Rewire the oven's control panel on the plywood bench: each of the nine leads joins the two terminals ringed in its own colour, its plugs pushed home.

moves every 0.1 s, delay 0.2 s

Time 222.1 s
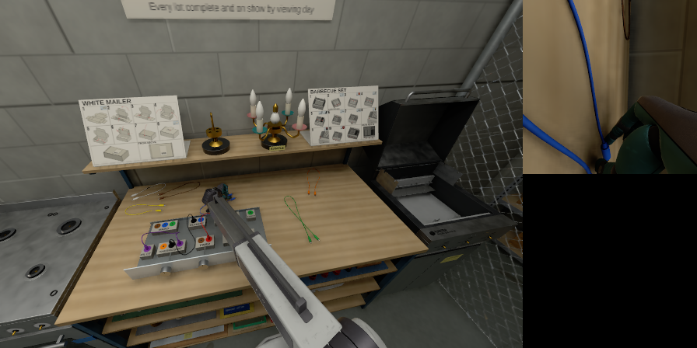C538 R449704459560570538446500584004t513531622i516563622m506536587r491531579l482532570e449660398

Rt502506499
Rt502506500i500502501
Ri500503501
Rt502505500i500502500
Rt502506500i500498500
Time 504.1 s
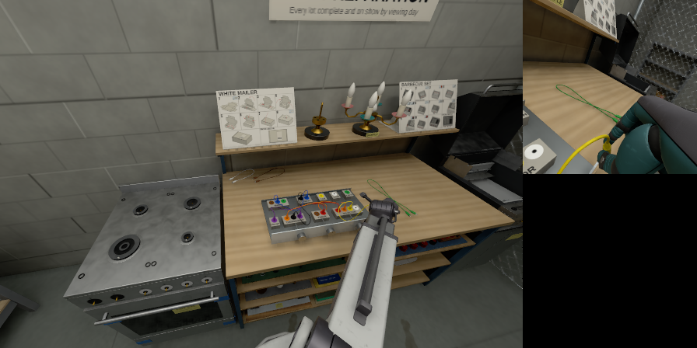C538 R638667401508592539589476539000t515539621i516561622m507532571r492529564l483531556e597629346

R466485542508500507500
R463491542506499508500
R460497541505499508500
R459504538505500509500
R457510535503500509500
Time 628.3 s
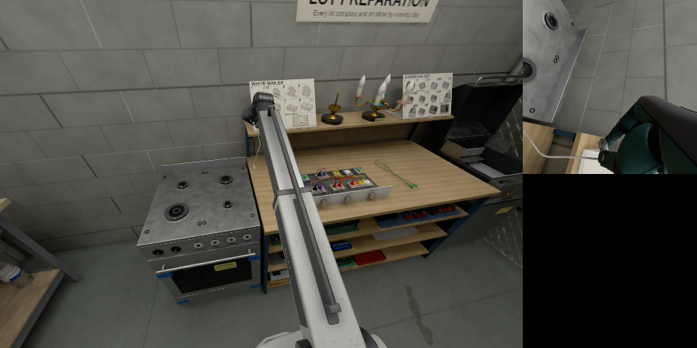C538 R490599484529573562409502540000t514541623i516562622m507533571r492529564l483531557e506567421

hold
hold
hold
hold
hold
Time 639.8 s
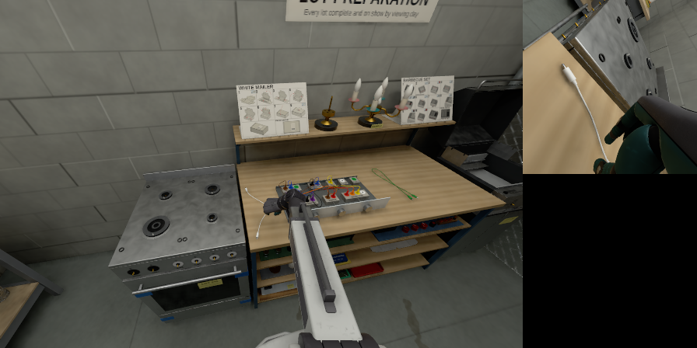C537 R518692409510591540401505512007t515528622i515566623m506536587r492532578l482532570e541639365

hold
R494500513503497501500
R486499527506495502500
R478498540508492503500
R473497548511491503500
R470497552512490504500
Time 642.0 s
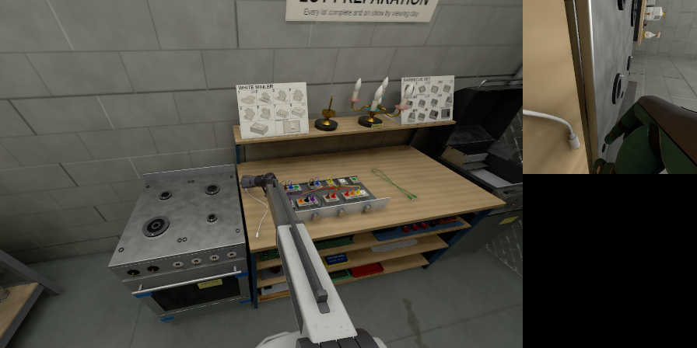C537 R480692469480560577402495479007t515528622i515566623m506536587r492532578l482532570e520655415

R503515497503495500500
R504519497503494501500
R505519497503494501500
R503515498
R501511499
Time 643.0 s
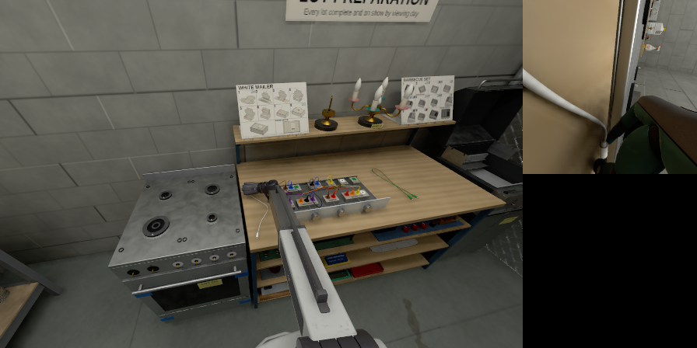C537 R482703468473556578405496470007t514528622i515566623m506536587r492532578l482532570e524666416

Rt503501500
Rt504501500
hold
Rt504503500i500498500
Rt503506500i500495499
Ri501495499
Rt503506500
Rt503506500i500501500
Rt503506500
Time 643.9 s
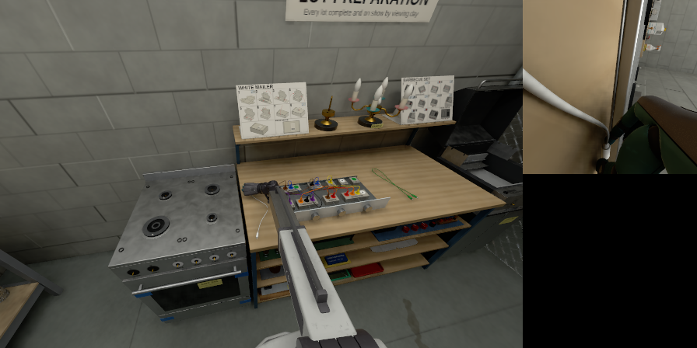C537 R482704468473556578405496470002t512532622i516563622m506536587r492532578l482532570e523667416

Rt503506500
Rt503507499i500502500
Rt503507499i500503500
Rt503507499i500506501
Ri500507501
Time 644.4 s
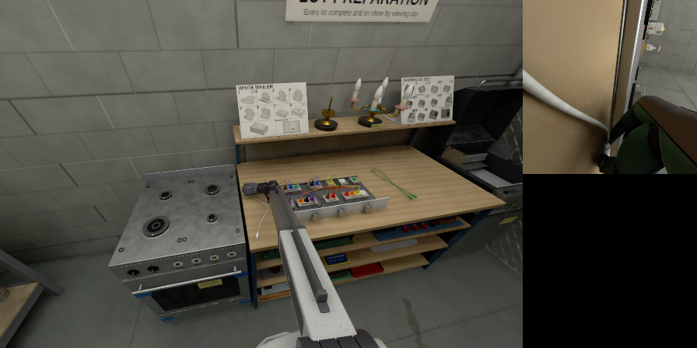C537 R482704468473556578405496470000t512536623i516564622m506536587r492532578l482532570e523667416

Rt503506497i500501500
Rt504514495i501490499m500498496r500499497l501500498
Rt505520492i502483497r500499496l502499496
Rt504518492m500498496r500499496
R500500501t504518492i502486496m500498496r500499496l502500496
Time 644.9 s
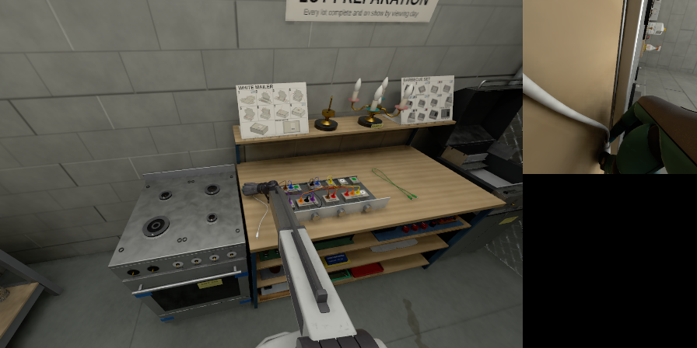C537 R482704468473556578405496470000t513541621i515565623m506537586r492531577l482532569e523667416

R500499501t504518492m500498496r500499496l502500496
R500496500t504518493m500498496r500499496
R500493500t502513495i501492498m500498496r500499496l501499496
R500492500t502508498i501497500m500498496r500499496l500499496
R501492501m500499496r500499496
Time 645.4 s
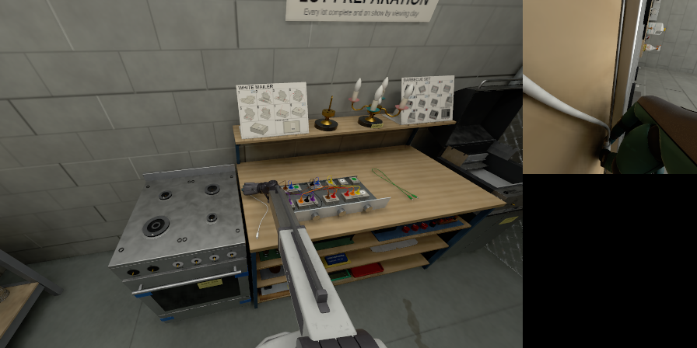C537 R482703468473556578405496470000t514542621i516564622m506537583r492530572l484531563e523666415

R501495501t501507497i501495499m500499496r500499496l500500498
R500498500i501493499m501499496r500500496l500501499
Rt499508497i500492498m501499496
hold
R501498500t499507498i501492499m500499497r500501498
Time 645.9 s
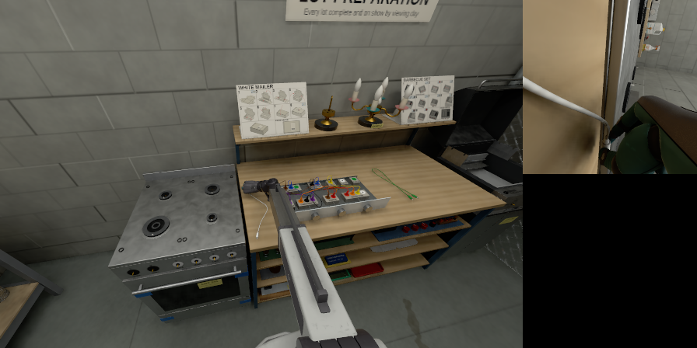C537 R481700468473556578405496470000t515543621i516566623m506536579r492529566l483531558e523663415

R501485499501500501500
R502469495499500502500
R505453484490501506500
R507444473480502510500t500509497i500494499m500498498l501500501
R511443465474503510500t501510496
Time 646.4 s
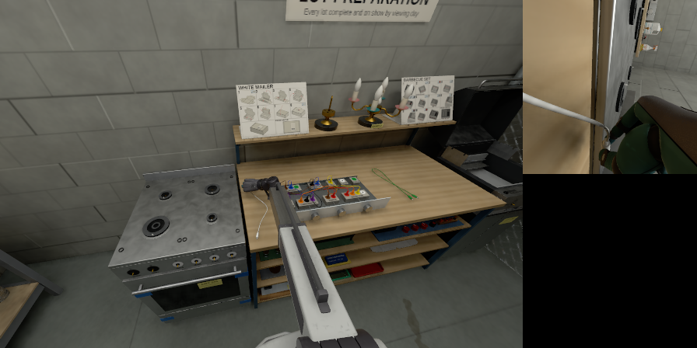C537 R482694467472556578405495470000t514542622i516564623m507536576r492530565l483531558e524658414

R515447461471504509500t501512495i501492498m500499497r499500498
R519453458470505508500t501514494i501490498m500499497l501500500
R522458457469506506500t501514494i502488497
R524461455469508504500t501515494i502486497m500499497
R525463454469510503500t502517493i503484496
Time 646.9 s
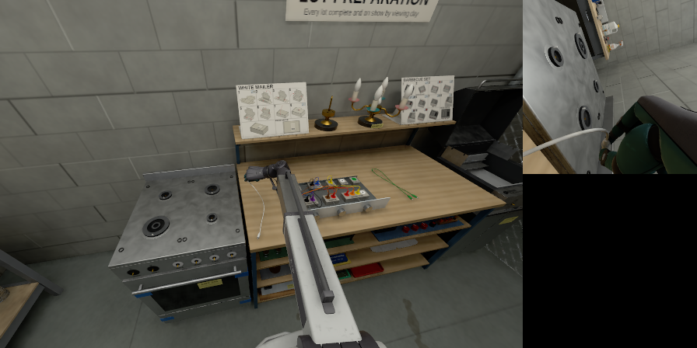C537 R488666447465580549406468485000t514543622i515565623m506535575r492529565l483531558e532631405

R525463454470513502500
R524463454471515501500m501499498
R523463457471515500500
R520461462471513499500
R515458473470510497500
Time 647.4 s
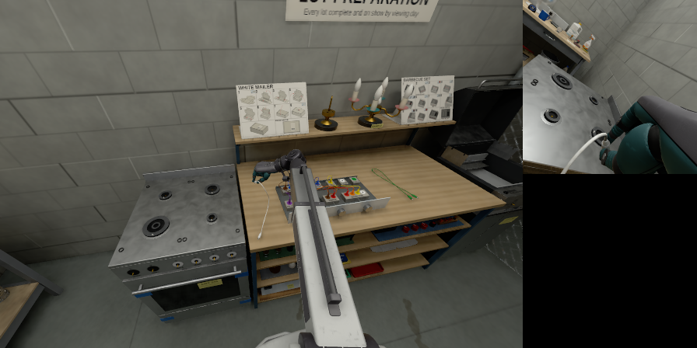C537 R501644418466594504410466528000t513543622i517564623m507535573r492529565l483531557e544607386

R510453484469507495500
R505450495472505494500
R502450501478505494500
R500455502488504496500
R500462501496503498500
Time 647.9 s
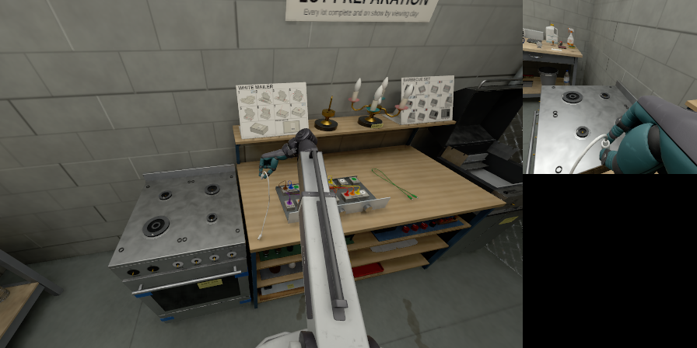C537 R507622406470589465415491552000t513543622i517564623m507534573r492529565l483531557e546588389

R500472500501501499500
R500481500
R500490500501500500500
Rt502512495i500490498m500499498r500499498
Rt502508497i500495499
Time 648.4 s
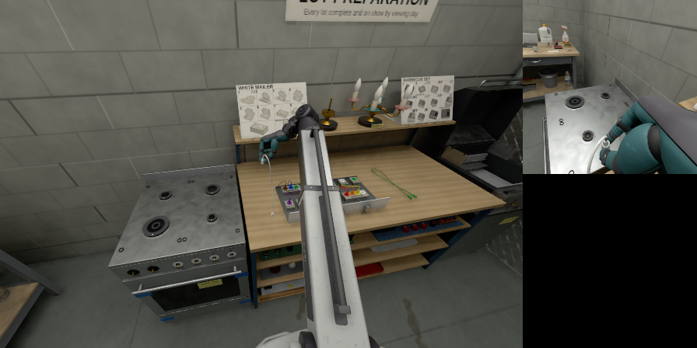C537 R507603406472587458417500556000t513543622i517564623m507534573r492529565l483531557e545570391

Ri500494499m500498498r500500499l500500501
Rm500498499
Rt501508497l501500502
hold
hold
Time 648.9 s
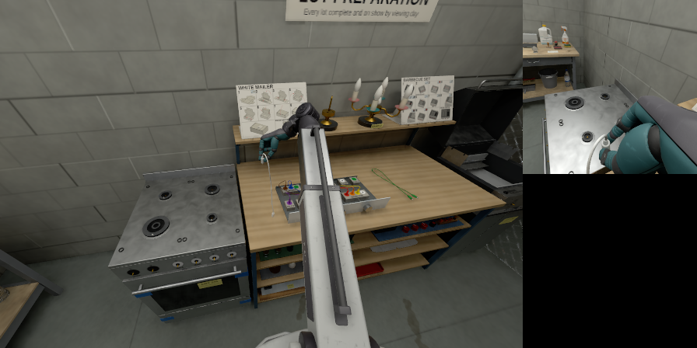C537 R507603406472587459417500556000t514543622i516565623m507534572r492529565l483531557e545570391

hold
hold
hold
R503500494501502500500
R506500487502504499500
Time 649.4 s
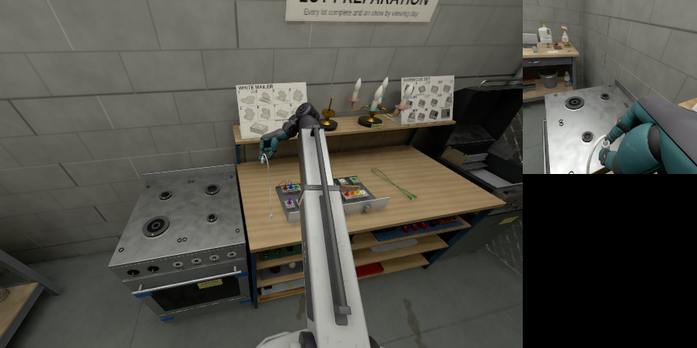C537 R507603406472587459417500556000t514543622i516565623m507533573r492529565l483531558e545570391

R509499481502506499500
R510498478502507499500
R513498476502508499500
R517499476503510499500t500510496i501493499m500499500
R526500477503514499500
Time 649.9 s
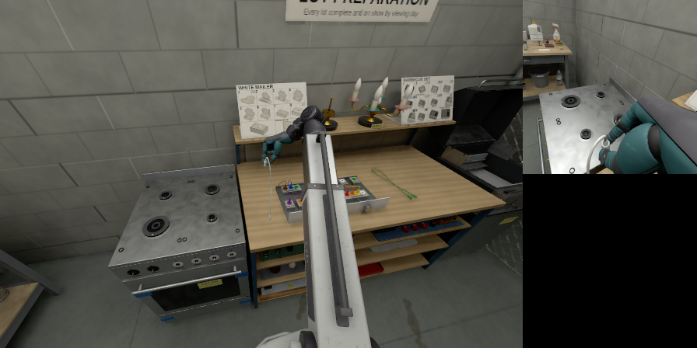C537 R510603398470588464422499563000t514543622i516565623m507533573r492529565l483531558e548570379

R534501479502517499500t500512495i501491498m500499499
R538502482502519500500t501513494i501490498m500499498l501500500
R538503485502519500500t501515493i501488497r500500498
R541503488502520499500t502516493i502486497
R545503490502522499500t502517492i503484496m501499498
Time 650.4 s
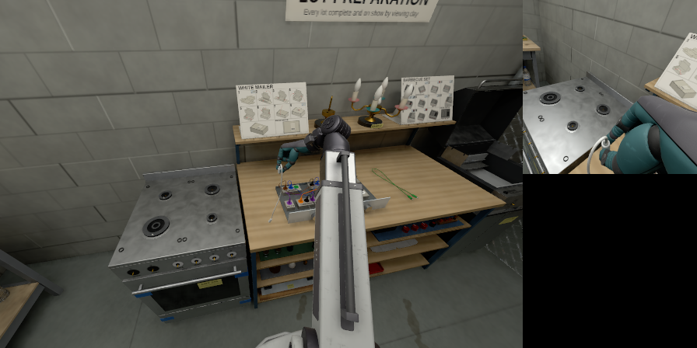C537 R527603386461590480445496584000t513543622i515565623m506533572r492529565l483531558e561572352

R552503496501524500500
R559502503500525501500r499500498
R562502509499524501500m500499498
R563502511499523501500
R563503512499522501500
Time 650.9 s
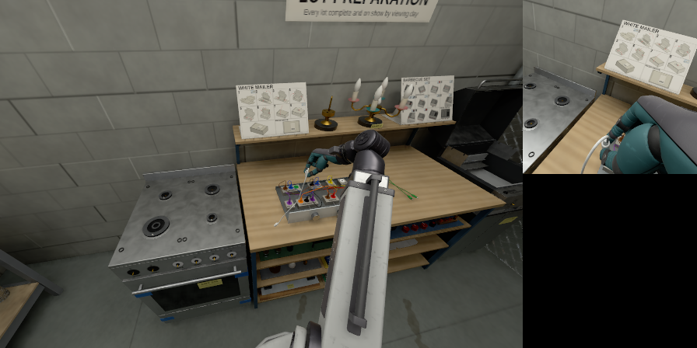C537 R551604383456590497481493598000t513544622i517565623m507533572r492529564l483531557e573574338

R563503511499522502500
R562503511499521502500
R562503511499520501500
R562503512499520501500
R562503513499519502500
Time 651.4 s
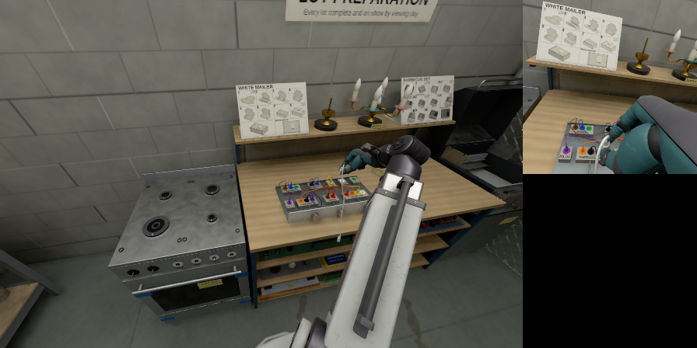C537 R584605388455588514521495598000t513544621i517565623m507533572r492529564l483531557e591575336

R563502513500519502500
R563503512500518502500
R562503512500517502500
R562502513500517501500
R562503513501516501500t504517492i501485496
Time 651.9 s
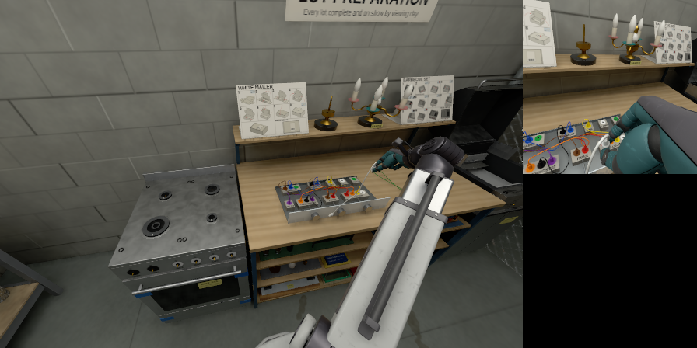C537 R621607394458586530556499583000t513544621i517565623m507533572r492529564l483531557e615575339

R561503512501515501500
R557503511501514501500
R551503510501513501500
R542502508501511501500
R534502507501508500500
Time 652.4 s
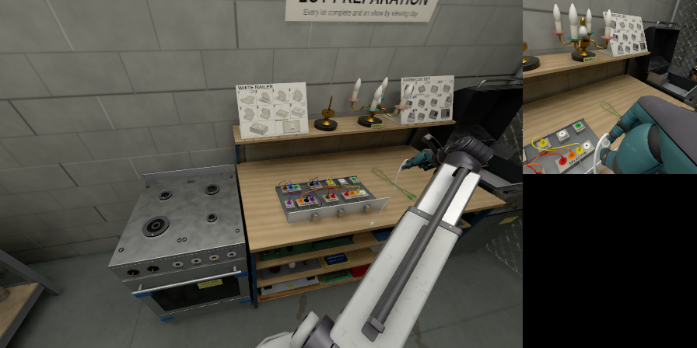C537 R650608399464584540575500566000t513544621i516565623m507533572r492529564l483531557e632576343

R529502507501507500500
R526502506500506500500t503514494i502487497
R515501504500504500500t502509497i501492499l500501500
R504500503t502507497i501494499m500499499l500500501
Rm500499500r500500499
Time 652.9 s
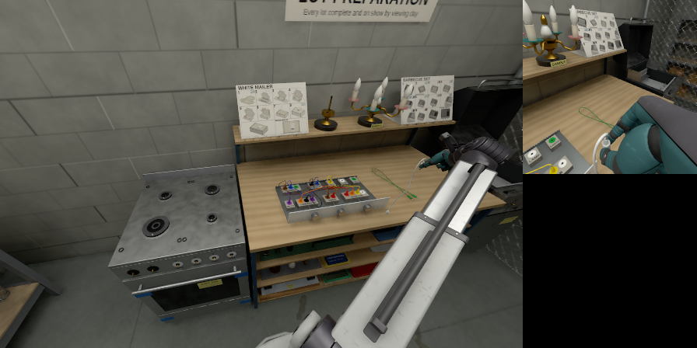C537 R671609402470583547584500554000t514544622i516565623m507533572r492529564l483531557e645577347

R498500501500500499500t501508497l501500502
hold
R499500502
R499502506
R498505511
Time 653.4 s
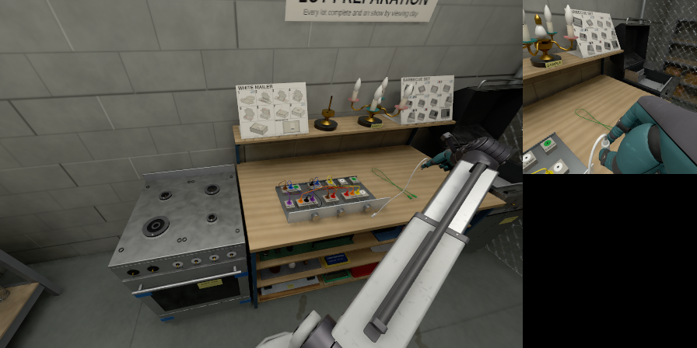C537 R671609402471583547585500553000t514543622i516565623m507533572r492529564l483531557e645577347

R498510519
R500515527
R499515533
R496510535t500510496m500500501r499501500l501500502
R494506528t501511495i501492498m500499500r499500499l501500501
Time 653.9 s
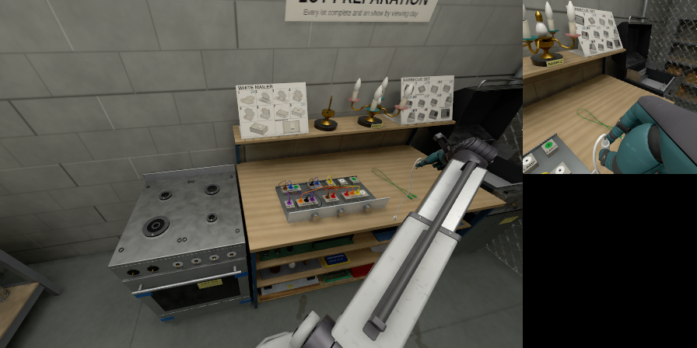C537 R671613410470583547585500553000t514543622i516565623m507533572r492529564l483531557e646580354

R495502518t501512495m500499499l501500500
R497501511t501509497i501494499l501500500
R498501509m501500500l501500501
R497501508
R497501509t500508497r500501499
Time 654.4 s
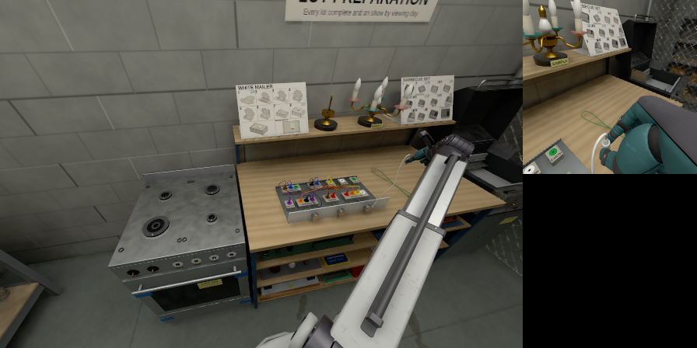C537 R670617422470583547585500553000t514544621i516566623m506533572r492529565l483531557e645583365

R497500509
R497500509
R497501508
R498501508
R498501509
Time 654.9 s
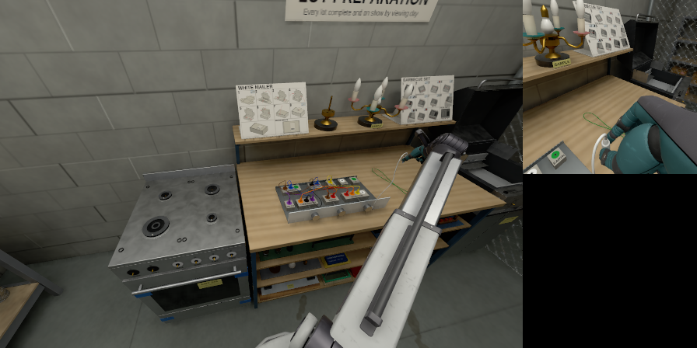C537 R668617427470583547585500553000t514544622i516566623m507534572r492530565l483531558e644583369

R497501509
R497501509
R497500509
R497500509
R496501510500501500500
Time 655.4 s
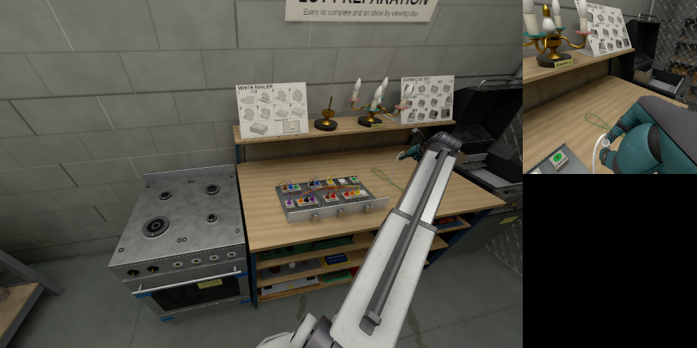C537 R668618431471583547585500553000t514544622i516566623m507534572r492530565l483531558e644584372

R496502512
R496502514
R494505524
R491509537
R488516546
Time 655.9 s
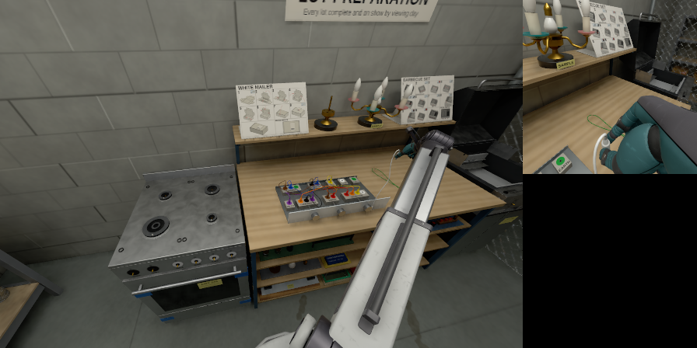C537 R667619436471583547585500552000t514544622i516566623m507534572r492530565l483531558e643584378

R486522548i500492499r500500499
R484529546t501510496i501490498
R482535541501501499500t501512495i501488498m500499499l501500500
R480542533t501513494i502487497r499499498
R479547525500501500500t501515493i502486497m500499498
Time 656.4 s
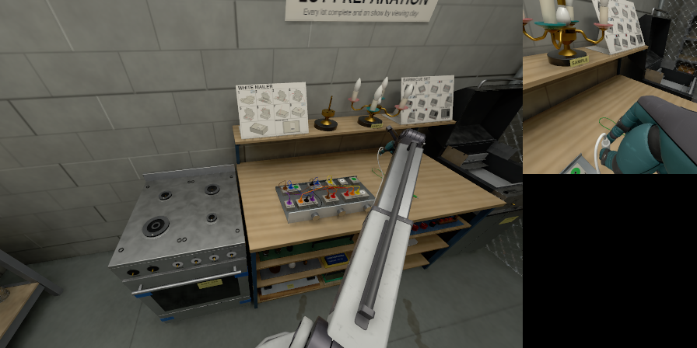C537 R661629459471583547585500552000t514544622i515566623m507534572r492530565l483531558e639593398

R483551517t501517492i502484496
R491553510t502515493i502486497l501500500
R504548496t502513494i502488497
R518541479t501510496i501491498m500499498
R523530463t501508497i501492499
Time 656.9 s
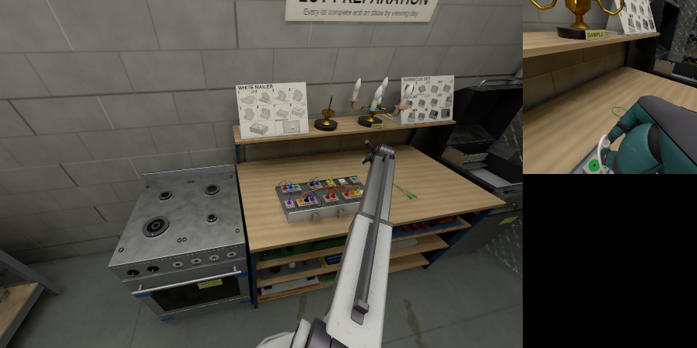C537 R652657471471583548586500552000t513544621i516565623m507534572r492529564l483530557e632620408

R520521453t503509497m500499499
R513519457t503510496i501490498
R507525468t502508497i500493499
R503527483t502509497l501501501
R501523494m500499500
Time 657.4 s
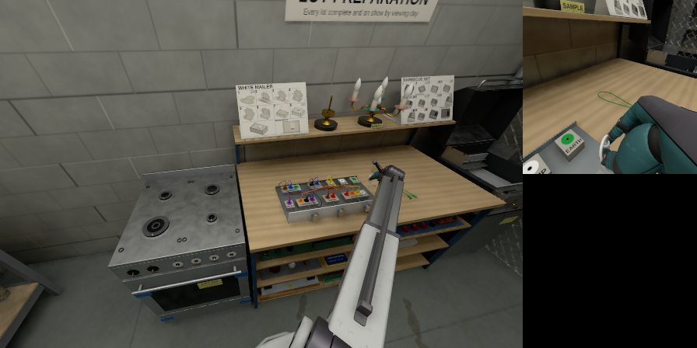C537 R662671453472583548586500551000t514543622i516565623m507533572r492529564l483530557e638630392

R500515500r500501500
Rl501500502
hold
hold
hold
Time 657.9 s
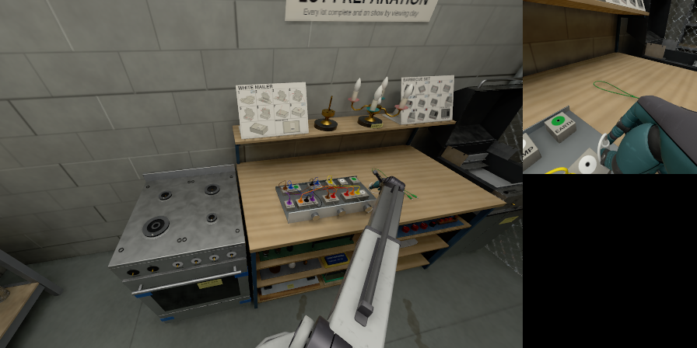C537 R663681448472583548586500551000t514543622i515565623m506533572r492529565l483531557e639638388

hold
hold
R498500501
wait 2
R499491500
R498483500
R498480500
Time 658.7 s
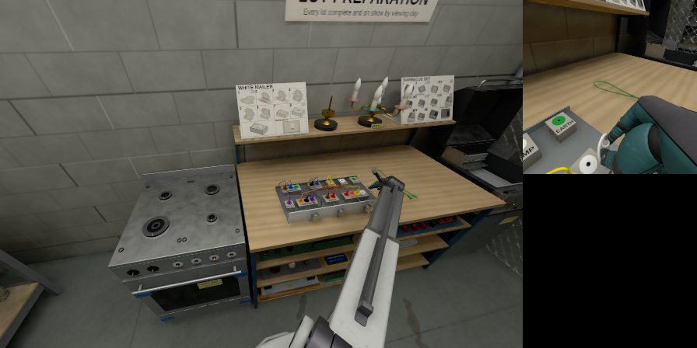C537 R662681448472583548586500551000t514543622i515565623m506533572r492530565l483531558e639638388

R498480500
R498480500
R497481501
R495481500
R491480499
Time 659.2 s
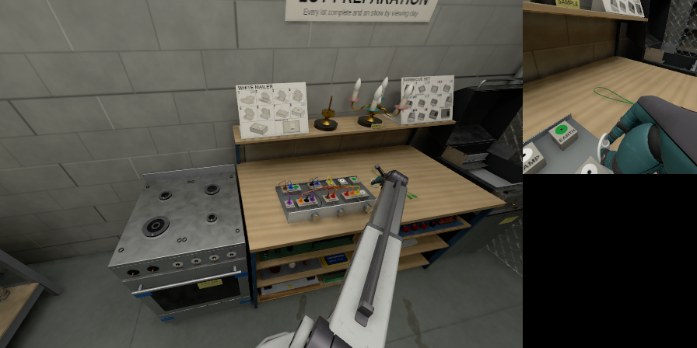C537 R662671448472583548586500551000t514543622i515565623m506533572r492530565l483531558e638630388

R487473498
R484467498
R483465497
R483466497
R485468498
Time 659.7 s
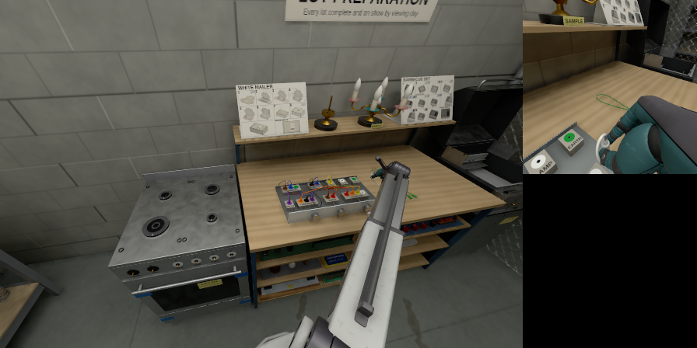C537 R657658447472583548586500551000t514543622i515565623m506533572r492530565l483531558e634618386

R487473499t502511496i501492499
R490479499t502513495i501490498l501500500
R493486499t502514494i502488497m500499499r500500498
R496493500t502516493i502486497m501499498
Rt503517492i503485496l501500500
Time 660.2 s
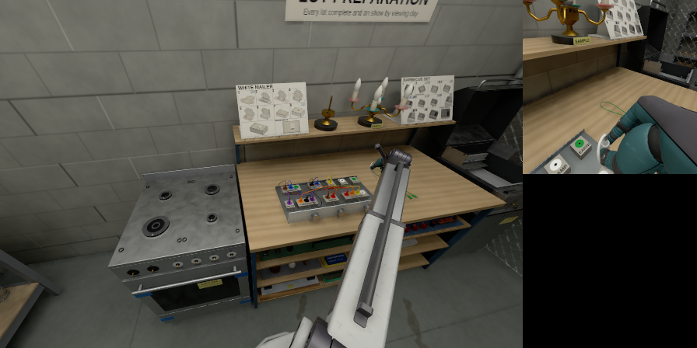C537 R650642446472583548586500551000t514543622i515565623m506533572r492530565l483531558e627605385

Rt502516493i502487497
Rt502510496i501492498l501500499
Rt501509497i500494499m500499499l501500500
Rm500499500r499500499l501500501
Rr499500500
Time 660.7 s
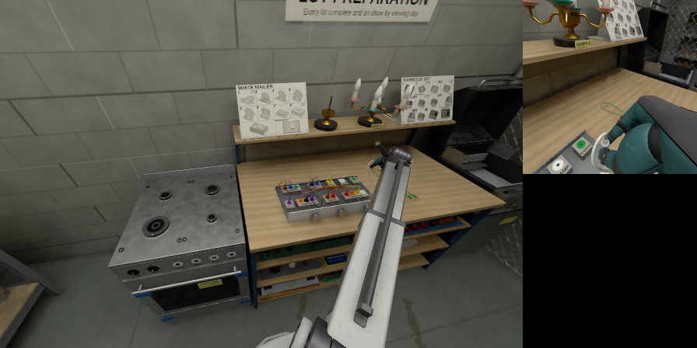C537 R649640445471583548586500551000t515544622i516565623m507533572r492529564l483530557e627603384

Ri501492499l501501502
R499499501
R502494499
R506487496
R511478493
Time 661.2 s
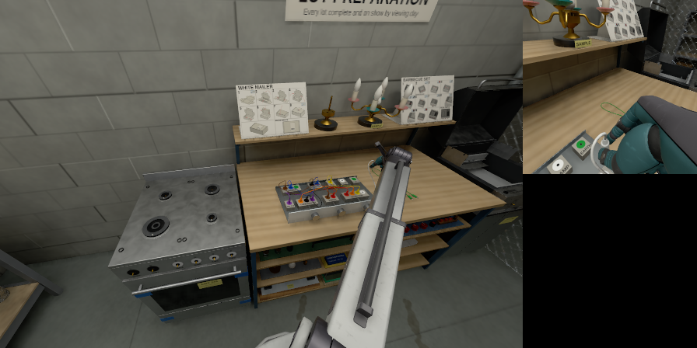C537 R649640445471583548586500551000t515543622i516565623m507533572r492529565l483531558e627603384

R515470491
R516466489
R516466489
R513465490
R509463491
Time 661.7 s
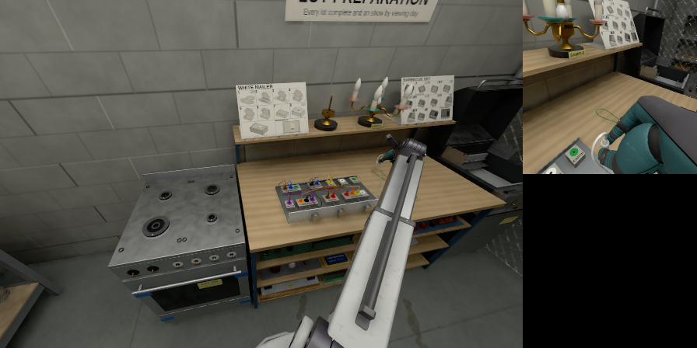C537 R656626440471583548586500551000t515543623i516565623m507533572r492529565l483531558e634589380

R503462491
R497462492
R494462493
R494462494
R494465495
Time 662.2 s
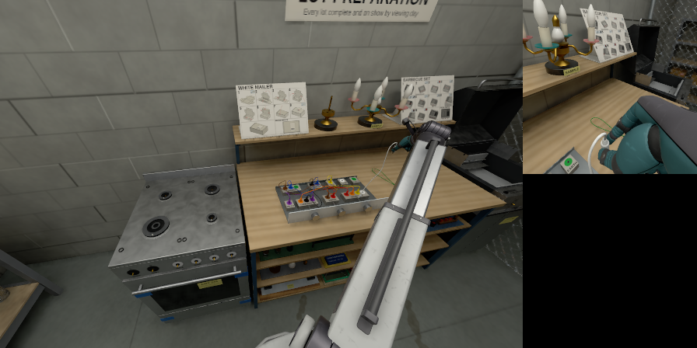C537 R659608436472583548586500551000t515543623i516565623m507533572r492529565l483531558e636575377

R495470495
R496476496
R497482497
R497489499t500510496m500500501
R498496501
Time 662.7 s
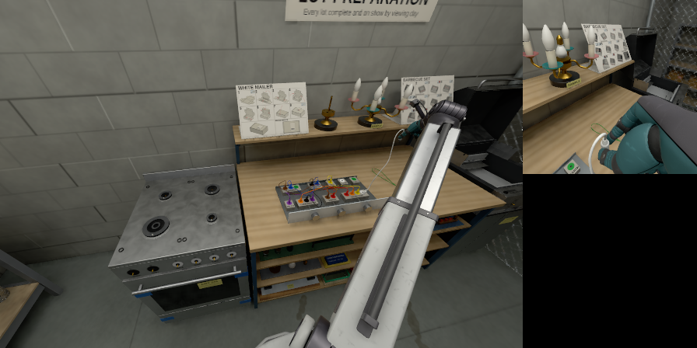C537 R657590432472583548586500551000t515543623i516565623m507533572r492529565l483531558e634559374

hold
R499500501
hold
hold
hold
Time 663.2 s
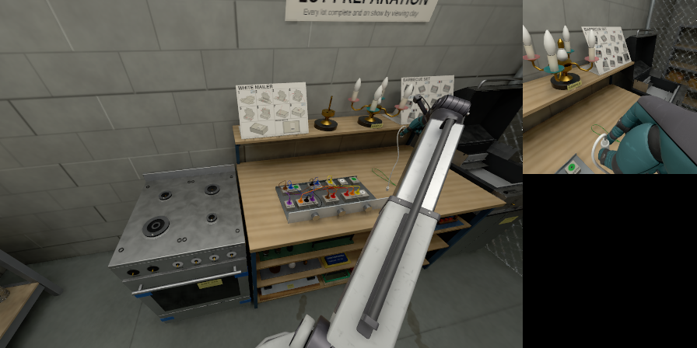C537 R657588432471583548586500552000t515543622i516565623m507534572r492529565l483531558e634558373

hold
hold
hold
R499500501500501500500
hold
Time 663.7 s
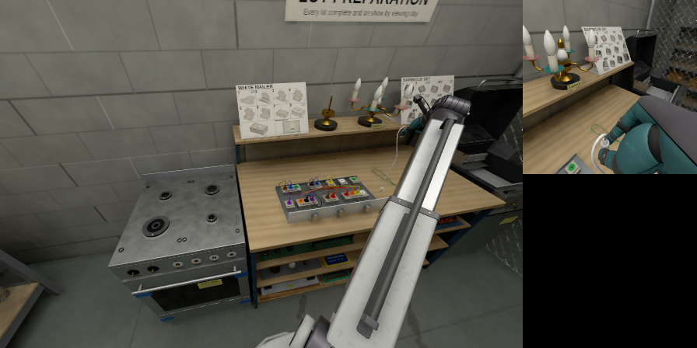C537 R657588432471583548586500552000t515543622i516565623m507534572r492529565l483531558e634558373

hold
hold
hold
hold
hold
